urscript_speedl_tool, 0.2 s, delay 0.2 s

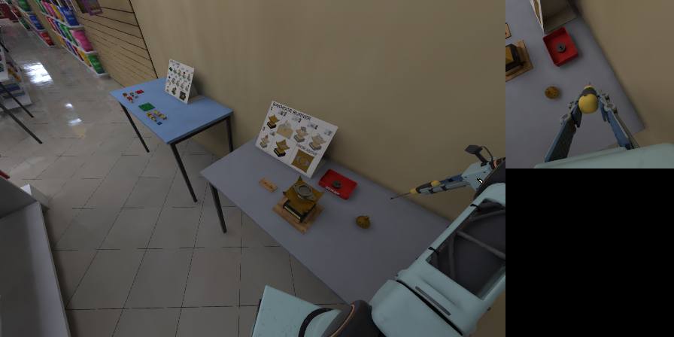R 685 543 420, -23 91 34, 83 -1 56, 31. Base. Camera 749, 0 72 70, 100 0 0

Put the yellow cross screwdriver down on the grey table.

speedl(in_tool([-0.040, 0.007, 0.077, 0.00, 0.01, 0.04]), a=5)
rq_move(216)
set_base([0.000, 0.000, 0.00])
